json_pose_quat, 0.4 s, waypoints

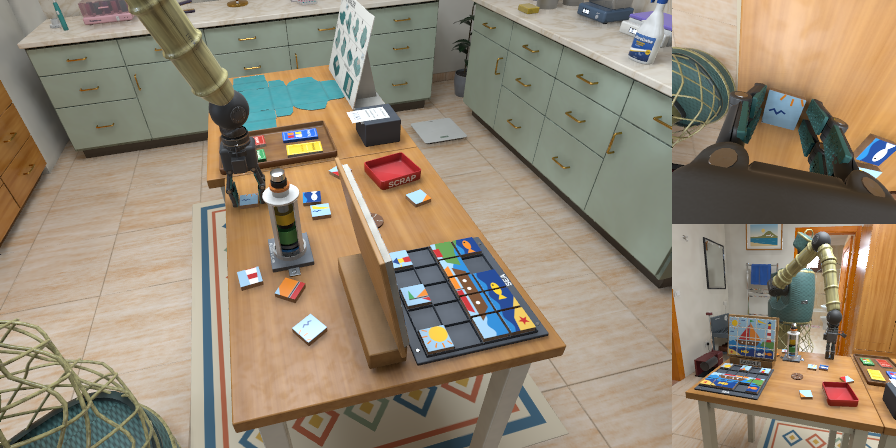R 701 -78 25, 0 0 -100, 80 -60 0, 55. Base. Camera 238 -891 653, 53 57 -63, 70 -71 -6
{"arm": {"position": [0.701, -0.078, 0.025], "rotation": [0.001, -0.896, -0.445, 0.000], "gripper": 0.055}, "base": [0.000, 0.000, 0.000]}

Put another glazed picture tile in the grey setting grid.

{"arm": {"position": [0.700, -0.077, 0.024], "gripper": 0.030}}
